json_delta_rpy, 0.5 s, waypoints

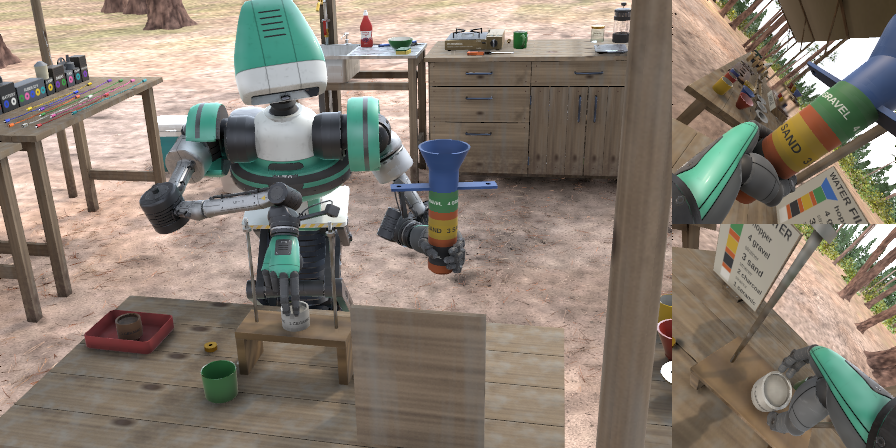R 575 63 158, 0 0 -100, 100 0 0, 58, tips 12 8 124, 25 81 126, 6 81 125, -10 43 56, -22 42 51. L 581 377 264, 100 0 0, 0 -100 0, 15, tips 15 -26 123, 21 -61 123, 4 -52 125, -12 -56 121, -28 -70 109. Base. Camera 2027 298 921, -92 -9 -37, -7 100 -6

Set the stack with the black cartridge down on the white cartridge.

{"right": {"position": {"x": -89.2, "y": -25.1, "z": 33.9}, "rotation": {"roll": 0.1, "pitch": -0.3, "yaw": 1.5}, "grip": 0.78, "thumb": {"thumb_x": 2.6, "thumb_y": -6.6, "thumb_z": 0.1}, "index": {"index_x": -0.5, "index_y": 10.1, "index_z": 0.0}, "middle": {"middle_x": 0.0, "middle_y": 10.1, "middle_z": 0.0}, "ring": {"ring_x": 0.1, "ring_y": -2.1, "ring_z": 8.5}, "little": {"little_x": 0.3, "little_y": -1.8, "little_z": 5.6}}, "left": {"position": {"x": -20.7, "y": -83.4, "z": -7.5}, "rotation": {"roll": 0.3, "pitch": 0.2, "yaw": -2.7}, "grip": 0.00, "thumb": {"thumb_x": 1.1, "thumb_y": -24.4, "thumb_z": -6.4}, "index": {"index_x": -0.4, "index_y": 8.4, "index_z": -1.8}, "middle": {"middle_x": 0.6, "middle_y": 3.5, "middle_z": -1.8}, "ring": {"ring_x": 0.7, "ring_y": 3.0, "ring_z": -1.3}, "little": {"little_x": 0.3, "little_y": 1.2, "little_z": 0.0}}, "base": {"forward": -0.2, "left": 0.1, "turn_left": 0.0}}
